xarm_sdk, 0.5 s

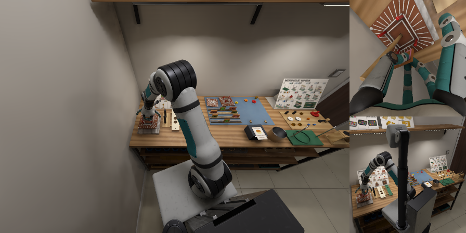R 613 161 1029, 15 15 -98, -93 35 -9, 4, tips 0 -9 147, 89 -29 145, 6 8 146, -6 8 147, -89 -29 145. Base. Camera 14 162 1761, 58 -22 -78, -35 -94 0
arm.set_servo_cartesian([612.5, 160.8, 1028.8, -175.0, 11.3, -109.8])
arm.set_gripper_position(19)
arm.move_thumb(0.0, -9.1, 146.6)
arm.move_index(89.3, -28.7, 144.7)
arm.move_middle(6.2, 8.5, 146.4)
arm.move_ring(-5.7, 7.8, 146.7)
arm.move_little(-89.3, -28.7, 144.7)
base.move(0.0, 0.0, 0.0)

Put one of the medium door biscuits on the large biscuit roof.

arm.set_servo_cartesian([614.8, 158.9, 1023.5, -175.0, 11.7, -108.8])
arm.set_gripper_position(10)
arm.move_thumb(2.0, 8.9, 134.6)
arm.move_index(90.2, -28.9, 144.7)
arm.move_middle(-2.8, -2.5, 137.5)
arm.move_ring(7.3, -12.2, 130.7)
arm.move_little(-90.2, -29.0, 144.7)
base.move(0.0, -0.2, 0.0)
